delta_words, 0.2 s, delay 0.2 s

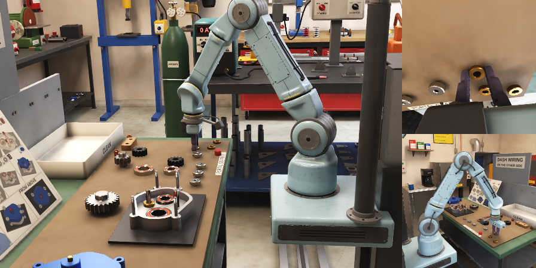R -39 540 1587, -1 100 0, 15 0 99, 26. Base. Camera 563, -1 30 95, 100 3 0

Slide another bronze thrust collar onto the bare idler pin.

R left 1 up 34 near 10 close 26 B500500500
